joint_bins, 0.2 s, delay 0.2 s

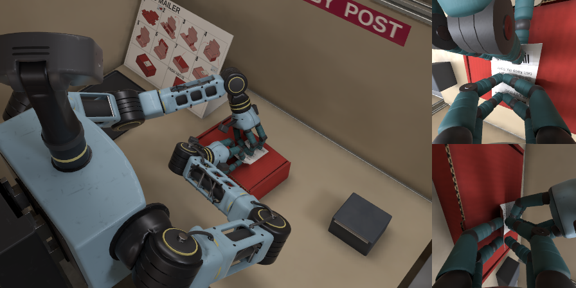R joints 55 8 -95 93 1 -86 95, 503 53 904, 81 -1 -59, 59 0 81, 1, tips 18 -8 131, 19 9 131, -19 8 131, -19 -8 131. L joints 48 8 -36 59 54 -86 -64, 571 49 891, 0 -43 -90, 0 90 -43, 0, tips 19 4 129, 19 -8 131, -19 -7 131, -19 4 129. Torso joints 754. Base. Camera -88 -536 1919, 43 49 -76, 75 -66 0

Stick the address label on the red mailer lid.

128 128 128 128 128 128 128 69 128 124 128 128 129 128 128 129 128 128 123 128 128 128 128 128 128 128 128 0 128 128 128 128 128 128 128 128 128 128 127 128 128 128 128 128
